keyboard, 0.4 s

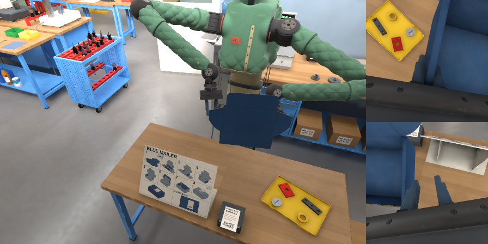R 118 766 954, 2 87 -49, -100 0 -5, 30. L 407 849 878, -10 86 -50, -98 0 20, 9. Base. Camera 1212, -3 65 76, 100 4 0

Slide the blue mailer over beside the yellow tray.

R> d1 L> d1 x9 B -6 92 -3.6
